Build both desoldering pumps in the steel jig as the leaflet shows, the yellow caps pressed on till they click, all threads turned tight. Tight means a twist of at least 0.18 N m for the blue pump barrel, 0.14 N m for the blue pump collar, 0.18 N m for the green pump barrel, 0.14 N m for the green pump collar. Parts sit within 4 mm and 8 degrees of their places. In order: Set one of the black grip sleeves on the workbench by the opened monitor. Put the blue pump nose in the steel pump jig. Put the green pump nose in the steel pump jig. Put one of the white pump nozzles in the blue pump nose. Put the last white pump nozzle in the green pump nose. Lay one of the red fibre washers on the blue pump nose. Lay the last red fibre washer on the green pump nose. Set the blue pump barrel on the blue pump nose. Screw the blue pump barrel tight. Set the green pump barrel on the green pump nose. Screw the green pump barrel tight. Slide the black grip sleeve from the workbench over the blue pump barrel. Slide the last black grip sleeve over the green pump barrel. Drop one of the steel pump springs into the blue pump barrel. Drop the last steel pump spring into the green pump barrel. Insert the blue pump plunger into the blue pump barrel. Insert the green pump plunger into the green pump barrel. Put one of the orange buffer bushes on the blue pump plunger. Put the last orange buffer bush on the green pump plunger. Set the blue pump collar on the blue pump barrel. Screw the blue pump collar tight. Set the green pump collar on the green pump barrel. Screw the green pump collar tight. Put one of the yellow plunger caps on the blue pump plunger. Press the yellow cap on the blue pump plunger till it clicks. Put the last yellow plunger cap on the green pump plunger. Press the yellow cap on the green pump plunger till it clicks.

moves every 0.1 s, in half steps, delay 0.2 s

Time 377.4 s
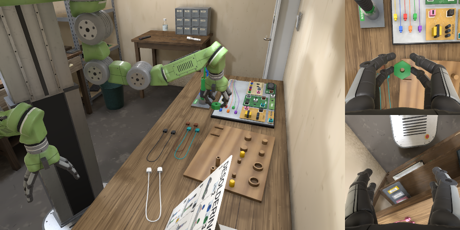C531 R396646388500600500578500562126t518426647i518574647m482574647r482426647e333605427 L546618490516594530589499455029t519523646i518478647m482475648r482525648e464586478

L480434580501512502500m500510497r500490497
L480434580501512502500e499480528
L482432579502512499500m500511497r500489497e505486529
L482434579502512499500e508482530
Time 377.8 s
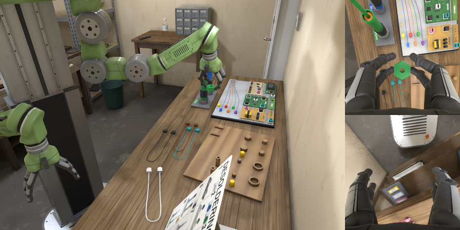C531 R396646388500600500578500562126t518426647i518574647m482574647r482426647e333605427 L543606505518594529585500447029t519523646i518478647m482475647r482525647e462581484

L480434580501512502500m500512496e510478531
L480442582501512502500r500488496e511480535
L480454584502514499500m500512496
L482468574502512499500m500513496r500487496
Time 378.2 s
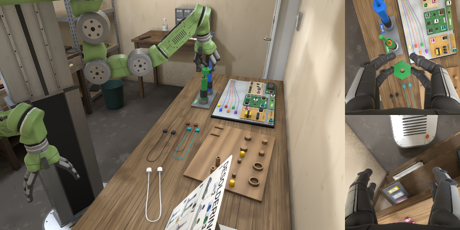C531 R396646388500600500578500562126t518426647i518574647m482574647r482426647e333605427 L539592525521594527579500439029t519523646i518478647m482475647r482525647e464577491

L485482554500508500500r500487496
L491490533500506500500m500514496r500486496
L495496512
Lm500515496r500485496
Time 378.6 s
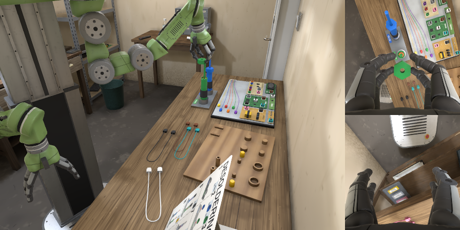C531 R396646389500600500578500562126t518426647i518574647m482574647r482426647e333605427 L537588535523594525575499434029t519523646i518478647m482475647r482525647e464574497

hold
L497498499r500484495
Lm500516495
L503498505r500483495
L515498519m500517495
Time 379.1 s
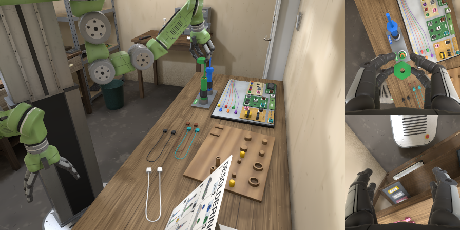C531 R396646388500600500578500562126t518426647i518574647m482574647r482426647e333605427 L537588535523594526575500434029t519523646i518478647m482475647r482525647e464574497

L523500529
L521506525m500518495r500482495
L513512516
L503514505r500481495
